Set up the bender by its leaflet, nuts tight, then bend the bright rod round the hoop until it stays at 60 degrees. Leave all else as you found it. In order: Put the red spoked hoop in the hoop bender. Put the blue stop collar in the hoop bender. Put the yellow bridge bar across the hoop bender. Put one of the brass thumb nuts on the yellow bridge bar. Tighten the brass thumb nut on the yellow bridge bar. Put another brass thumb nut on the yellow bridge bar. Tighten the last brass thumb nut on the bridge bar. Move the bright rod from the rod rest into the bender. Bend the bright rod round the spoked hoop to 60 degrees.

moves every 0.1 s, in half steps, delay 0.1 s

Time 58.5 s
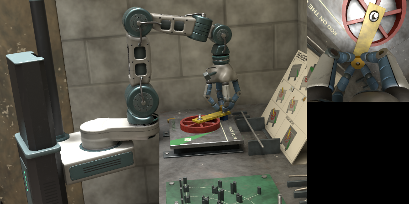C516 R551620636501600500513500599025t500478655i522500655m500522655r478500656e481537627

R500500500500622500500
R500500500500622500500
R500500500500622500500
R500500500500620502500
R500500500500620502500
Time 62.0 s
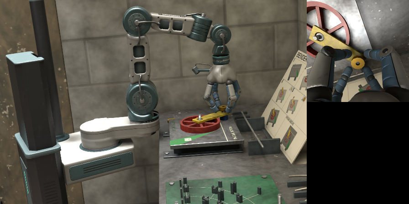C516 R551620636500600500583500556047t500467657i534500657m500533657r467500657e481537633

R500500500500378500500
R500500500498378500500
R500500500498378500500
R500498500500378500500
R500500500500378500500
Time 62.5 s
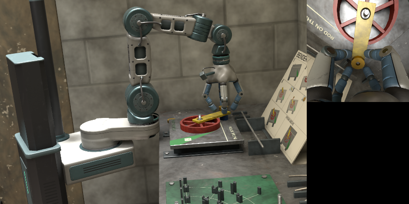C516 R551620636500600500486500599047t500467657i534500657m500533657r467500657e482537626

R500500500500378500500
R500500500500378500500
R500500500500378500500
R500500500500382500500t500506500i494500500m500495500r505500500
R500500500500400500500t500512500i488500500m500489500r511500500
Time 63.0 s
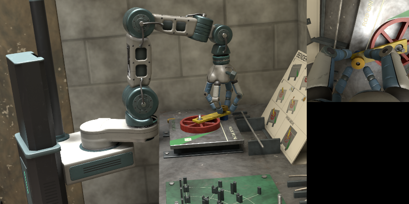C516 R551620636500600500405500532046t500468657i533500657m500533657r467500657e483538621

R500500500500426500500t500512500r511500500
R500500500500458498500t500505500i493500500m500490500r510500500
Rt500499500i500500499m500501500r501500500
Rt500512494i484500492m500484492r515500492
R500500500t500522488i469500482m500471483r529500483
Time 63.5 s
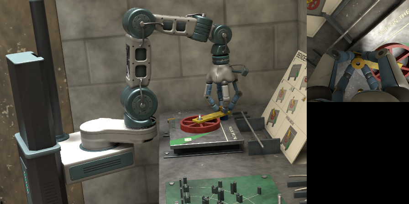C516 R551620636501600500400501497030t500476658i525500657m500525657r476500658e483538619

R500500500500506500500t500529483i460500474m500461474r538500474
R500498500500528500500i460500472m500460472r539500473
R498498500500556500500i460500472
R498498500500586500500t500527484m500460472
R498498500502610500500
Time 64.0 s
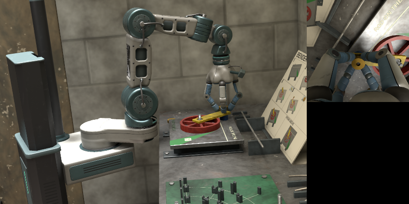C516 R551621636501600500406501534027t500478656i523500657m500524657r477500657e482538621

R498498500502620500500
R498498500500622500500
R500498502500624500500
R500496502500624500500
R500496502500622500500
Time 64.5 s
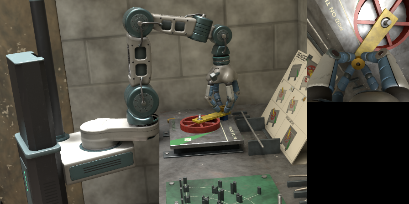C516 R551621635500600500489500599027t500478656i523500657m500524657r477500657e482537626

R500496502500622500500
R500496502500622500500
R500496502500622500500
R500496502500622498500
R502496502500622498500
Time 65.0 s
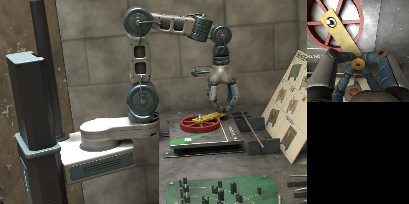C516 R551621635500600500584500554027t500478656i523500657m500524657r477500657e481537633

R502496502502622500500
R502496502502622500500
R502496502500624498500
R502496500500624498500
R502496500500622500500
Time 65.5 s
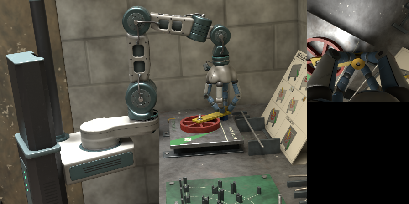C516 R551621636500600500590500457027t500478656i523500657m500524657r477500657e481537638

R502496500500622500500
R502496500500622500500
R502496500500622498500
R502496500500624500500m501459471
R502496498500624500500
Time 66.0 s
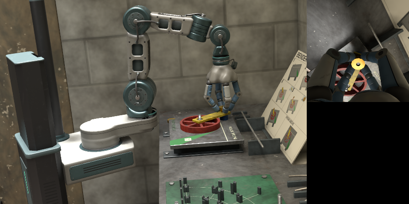C516 R551621636500600500490500401027t500478656i523500657m500524657r477500657e482538645

R502496498500622500500
R500496498500618498500t500521489i468500481m501468480r531500481
R500496498500600498500t500507497i489500495m500488495r511500495
R500496498500572500500t500499500i501500500m500501500r499500500
R500496498500516500500t500497500i503500500m500503500r497500500
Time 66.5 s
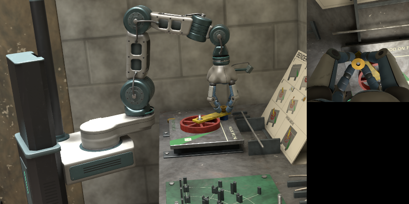C516 R551621636500600500414500450029t500477657i524500657m500525657r476500657e482538649

R500496500500460500500t500496500i505500500m500505500r496500500
R500498500500414500500t500491500i509500500m500509500r492500500
R500502500500388500500i507500500m500507500r492500500
R500502500500378500500m500504500r494500500
R498500500500378500500i502500500r498500500
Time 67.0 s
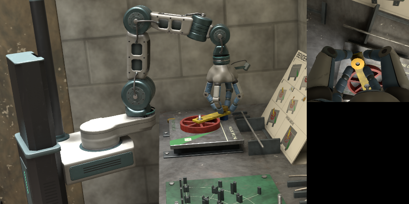C516 R551621636500600500470500405047t500467657i533500657m500534657r467500657e482538647

R498500500498378500500
R500500500498378500500e497500472
R500500500500378500500
R500500498500378502500
R500500500500378500500
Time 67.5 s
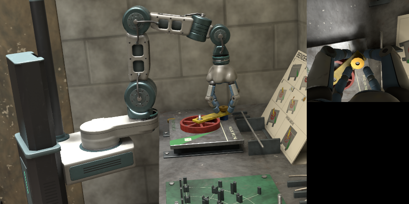C516 R551621635500600500573499431048t500467657i533500657m500534657r467500657e481537640

R500500502500378500500
R500500500500378500500
R500500500500378500500
R500500500500378500500
R500500500498378500500
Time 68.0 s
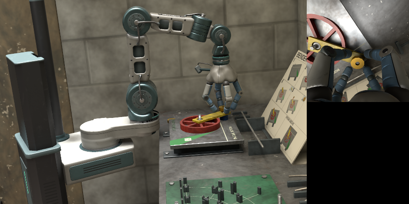C516 R551621636501600500594499535048t500467657i533500657m500534657r467500657e481537634

R500500500498378500500
R500500500500378500500
R500500500500378500500
R500500500498378500500
R500500500498378500500
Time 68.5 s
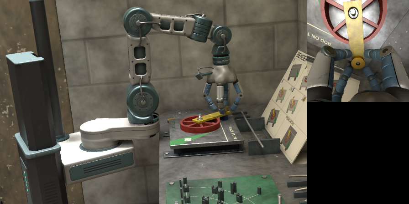C516 R551621636501600500509500600048t500467657i533500657m500534657r467500657e481537627

R500500500500378500500
R500498500500378500500
R500498500500378500500
R498500500500378500500
R500500498500380500500t500505500i495500500m500495500r505500500
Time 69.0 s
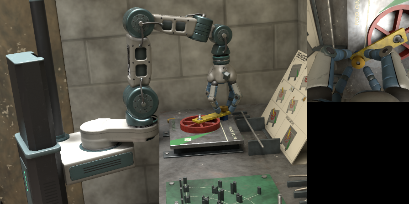C516 R551621636500600500421500561048t500467657i533500657m500534657r467500657e482538623

R500500500500400500500t500511500i489500500m500489500r511500500
R500500500500426500500t500511500i489500500m500489500r511500500
R500500500500458498500t500505500i495500500m500495500r505500500
Rt500507497i489500495m500489495r511500495
Rt500516491i475500486m500474486r526500486
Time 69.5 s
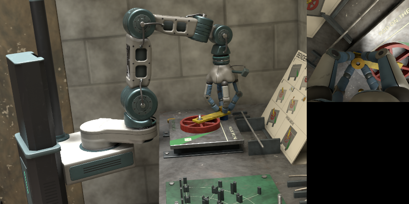C516 R551621636501600500400501497029t500476657i524500657m500524657r476500657e483538619

Rt500525485i462500474m500461474r538500474
R500498500500506500500t500525485i462500474m500461473r538500474
R500498500500528500500
R500498500500556500500r537500474
R500498500500586500500
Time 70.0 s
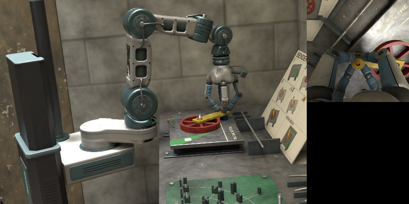C516 R551621636500600500401500517025t500479656i522500656m500522656r478500656e483538620

R500498500500610500500
R500496500500620500500
R500496500500622500500
R500496500500624500500
R500496500500624500500
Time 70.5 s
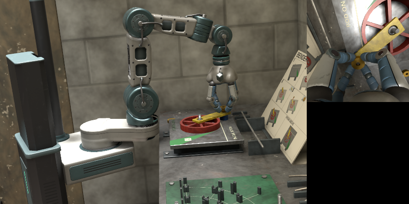C516 R551621636500600500467500594025t500479656i522500656m500522656r478500656e482538625

R500496500500622500500
R500496500500622500500
R500496502500622500500
R500496502500622500500
R500496500500622500500
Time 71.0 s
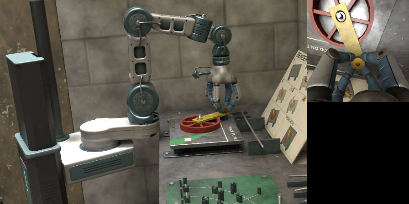C516 R551621636500600500562500578025t500479656i522500656m500522656r478500656e481537630

R500496500500622500500
R502496500500624500500
R502496500500624500500
R502496500500622500500
R502496500500622498500
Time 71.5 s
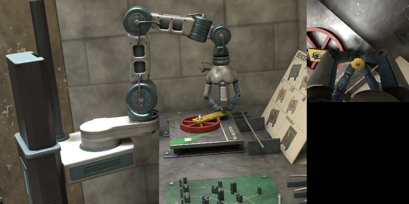C516 R551621636500600500595500468025t500478656i522500656m500522656r478500656e481537638

R502496500500622498500
R502496500502622498500
R502496500502622500500
R502496500500622500500
R502496500500622500500
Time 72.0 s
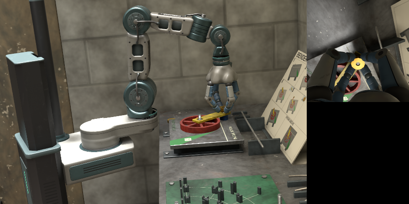C516 R551621636500600500513500401025t500479656i522500656m500522656r478500656e482538644

R500496500500624498500
R500496500500624498500
R500494500500618500500t500518490i471500482m500470481r530500482
R500494500500600500500t500506497i489500495m500489495r511500495
R500496500500572500500t500499500i501500500m500501500r499500500
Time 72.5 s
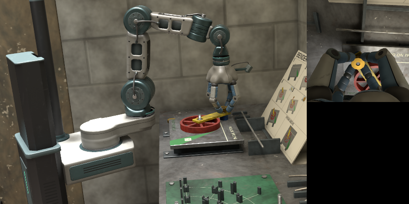C516 R551621636500600500420500440025t500478656i522500656m500523656r478500656e482538649

R500496500500516498500t500497500i503500500m500503500r497500500
R500496500500458500500t500495500i505500500m500505500r495500500
R500498500500414500500t500491501i509500500m500509500r491500500
R500502500500390500500r491500500
R500502500500380500500i506500501r494500501
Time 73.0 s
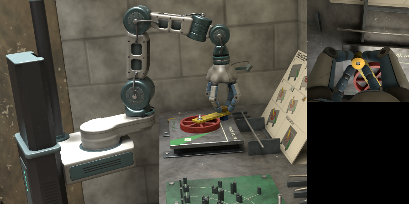C516 R551621636501600500449500414043t500469657i531500657m500531657r469500657e482538648

R498500500500378500500t500498501
R500500498500378500500
R500500498498378500500t500499500e497500472
R500500500498378500500
R500500500500378500500
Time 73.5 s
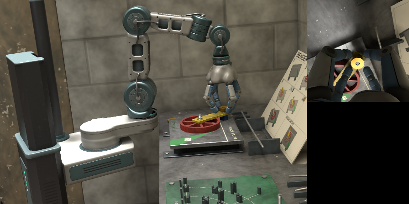C516 R551621636501600499555499417048t500467657i533500657m500534657r466500658e481538642

R500500500500378502500
R500500500500378502500
R500500500500378500500
R500500500500378500500
R500500500500378500500
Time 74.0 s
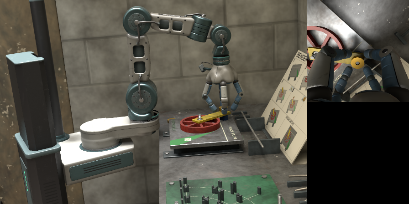C516 R551621636501600500599499513048t500467657i533500657m500534657r466500658e481538635

R500500500500378500500
R500500500500378500500
R500500500498378500500
R500500500498378500500
R498500500500378500500
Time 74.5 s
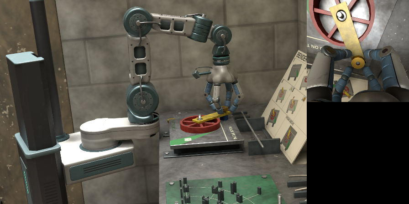C516 R551621636500600500542500591048t500467657i533500657m500534657r466500658e481538630

R498500500500378500500
R500500500500378500500
R502498500500378500500
R500498500500378500500
R500500500500378500500
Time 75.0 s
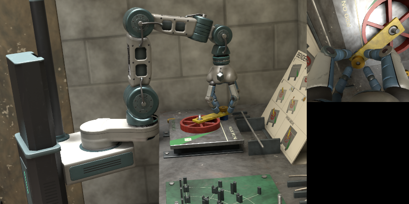C516 R551621636500600500437500577048t500467657i533500657m500534657r466500658e482538624

R500500500500382500500t500505500i494500500m500495500r506500500
R500500500500400500500t500511500i488500500m500489500r512500500
R500500500500424498500t500511500i488500500r512500500
R500500500500458498500t500510500i495500500m500489500r506500500
Rt500502500m500496500r505500500
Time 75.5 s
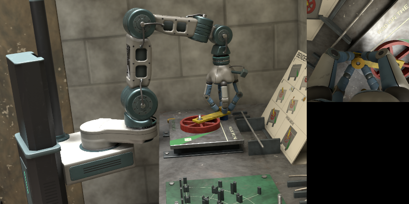C516 R551621636501600500400501498029t500476658i524500658m500525658r476500658e483538619

Rt500505497i490500495m500492496r510500495
Rt500515491i474500486m500478487r525500486
R500500500500504500500t500520489i469500482m500471483r531500481
R500498500500528500500t500516492i473500486m500475487r526500485
R500498500500556500500t500518491i470500483m500472484r530500483
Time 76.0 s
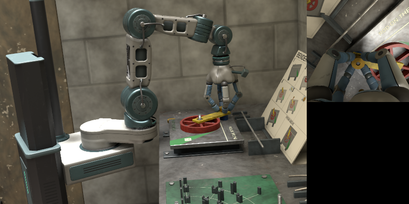C516 R551621636500600500400500506026t500478656i523500657m500523657r478500657e483538620

R500498500500588500500t500519490i469500481m500471482r531500481
R500498500500610500500t500522488i465500478m500467479r535500477
R500498500500620500500t500524486i462500474m500463475r538500473
R500498500500622500500t500526485i460500472m500462473r540500471
R500498500500622500500
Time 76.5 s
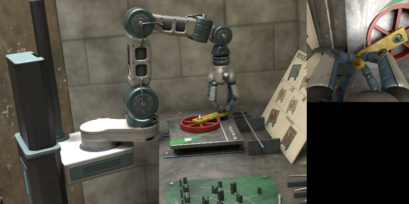C516 R551621636500600500447500585025t500478656i522500657m500522656r478500657e482538624

R500498500500622500500
R500498500500624500500
R500498500500624500500
R500498502500622500500
R500496502500622500500
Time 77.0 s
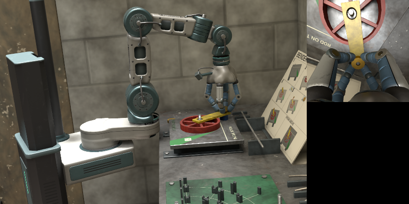C516 R551621636500600500554500584025t500478656i522500657m500522656r478500657e481538630

R500496500500622498500
R500496500500622498500
R502496500502622500500
R502496500502622500500
R502496500500622500500
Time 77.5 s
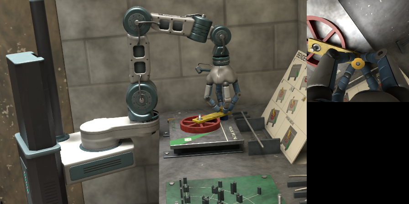C516 R551621636500600500599500489025t500478656i522500657m500522656r478500657e481538637

R502496500500624500500
R502496500500624498500
R502496500500622498500
R502496500500622500500
R502496500500622500500
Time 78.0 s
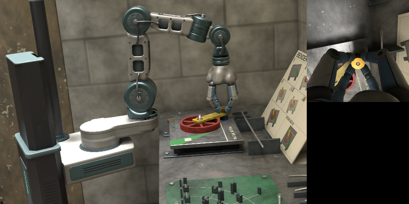C516 R551621636500600500533500406025t500478656i522500657m500522656r478500657e482538643

R502496500500622498500
R502496500500622498500
R502496500500624500500
R502496500500620500500t500519489i468500481m500470481r532500480
R500496500500600498500t500507497i488500495m500489495r512500495
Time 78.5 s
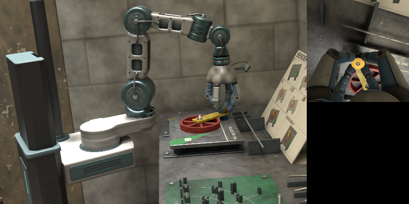C516 R551621636500600500430500429025t500478656i522500657m500522656r478500657e482538648

R500496500500570498500t500499500i501500500m500501500r499500500
R500496500500516500500t500497500i503500500m500503500r497500500
R500498500500462500500t500495500i505500500m500505500r495500500
R500498500500416500500t500490500i510500499m500509499r490500499
R500500500498390500500t500491501i509500500m500510500r489500499
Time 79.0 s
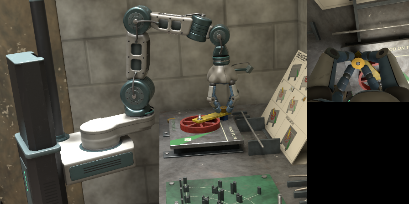C516 R551621636501600500424501435034t500474656i527500657m500527657r474500658e482538649

R500502498498382500500t500494501i506500500m500506501r493500500
R498502500500380500500m500502501r498500501
R500500500500380500500r501500500
R500500500500380500500m500499500r501500500e499498472
R500500500500380502500
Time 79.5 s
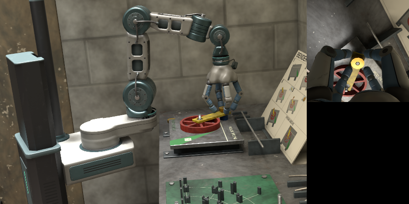C516 R551621636501600500532500405049t500466657i534500657m500534657r466500657e481538643

R500500498500380500500
R500500500500382500500
R500500500498382500500
R500500500498380500500
R500500500500380500500
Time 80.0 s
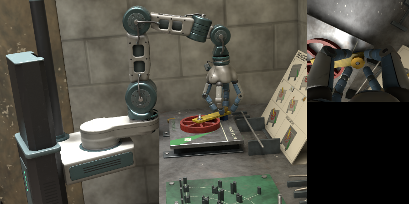C516 R551621636501600500599499485048t500466657i534500657m500534657r466500657e481537637

R500498500500380500500
R500498500500380500500
R500500500500380500500
R500500500498382500500
R500500500498382500500
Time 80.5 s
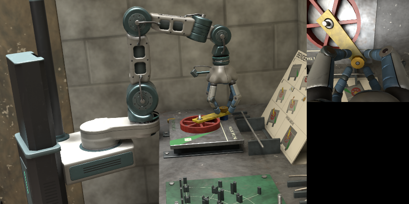C516 R551621636501600500558500581048t500466657i534500657m500534657r466500657e481537631

R500500500500380500500
R500500500500380500500
R500500500498380500500
R500500500498380500500
R500500500500380500500
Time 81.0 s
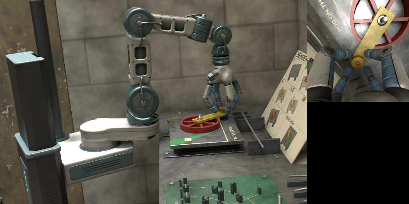C516 R551621636501600500464501593048t500466657i534500657m500534657r466500657e482537626

R500500500500382500500
R500500500500384500500t500506500i495500500m500494500r506500500
R500500500500402500500t500512500i489500500m500488500r512500500
R500500498500426500500t500512500i489500500m500488500r512500500
R500498500500460500500t500505500i495500500m500495500r505500500
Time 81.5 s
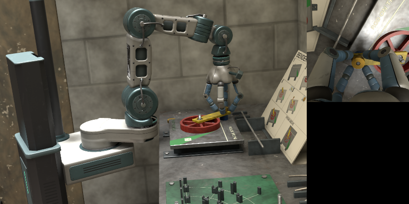C516 R551621636500600500401500516031t500476658i526500657m500525658r475500658e483538620

R500498500500486500500t500506497i490500496m500489495r510500495
Rt500516491i475500486m500474485r525500486
R498500500t500525485i464500476m500462475r536500476
Rt500525485i463500475m500462474r537500475
R500498500500506500500t500524486
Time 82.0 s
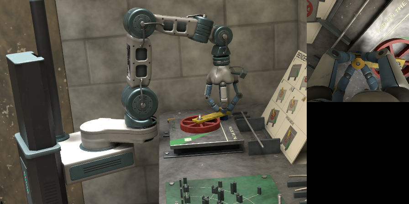C516 R551621636500600500401500510026t500478656i523500656m500523657r478500656e483538620

R500496500500528500500t500521487i467500479m500466477r533500478
R500496500500554500500t500520489i469500481m500467479r531500480
R500496500500586498500t500519489i470500482m500469480r530500481
R500496500500608498500t500518490i471500482m500469481r529500482
R500496500500618500500i472500483m500470482r529500483
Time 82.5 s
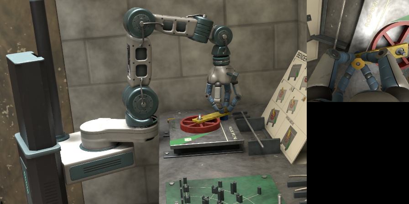C516 R551621636501600500423500563026t500478656i523500656m500523656r478500656e482537622

R500496500500620500500r528500483
R500496500500622500500t500518491i473500484m500471483
R500496500500622500500
R500496502500620500500
R500496502500620500500t500517491r527500484
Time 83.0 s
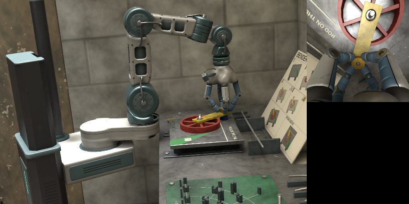C516 R551621636500600500522500598026t500478656i523500656m500523657r478500656e482537628

R500496502500622500500
R500496502500622500500
R500496500500620500500
R502496500500620500500
R502496500500622500500
